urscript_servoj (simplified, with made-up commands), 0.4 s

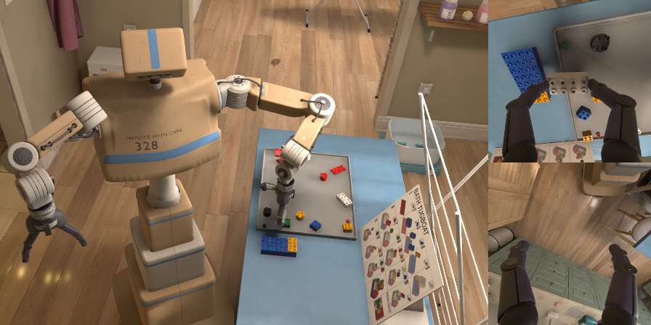R joints 133 -12 116 86 78 42 110, 406 -393 368, 0 0 -100, 0 100 0, 126, tips 0 -74 146, 0 74 147. L joints 81 63 -104 121 -74 -14 111, 280 368 82, -1 0 -100, -82 57 1, 58, tips 0 35 146, 0 -39 146. Torso joints 607. Base. Camera 1354 -312 1431, -68 33 -66, 40 92 5
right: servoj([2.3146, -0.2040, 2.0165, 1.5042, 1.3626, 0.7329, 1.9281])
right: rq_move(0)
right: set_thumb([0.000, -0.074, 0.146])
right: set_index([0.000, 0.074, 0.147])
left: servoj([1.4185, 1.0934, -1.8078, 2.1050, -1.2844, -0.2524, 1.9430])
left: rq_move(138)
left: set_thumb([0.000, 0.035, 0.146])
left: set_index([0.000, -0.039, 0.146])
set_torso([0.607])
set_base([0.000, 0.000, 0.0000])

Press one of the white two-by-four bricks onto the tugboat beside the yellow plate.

right: servoj([2.3158, -0.2044, 2.0148, 1.5076, 1.3638, 0.7330, 1.9257])
left: servoj([1.4068, 0.8450, -1.7600, 1.7387, -1.2766, -0.1678, 1.9413])
left: rq_move(171)
left: set_thumb([0.000, 0.001, 0.134])
left: set_index([0.000, 0.010, 0.127])
set_base([0.000, 0.000, -0.0001])
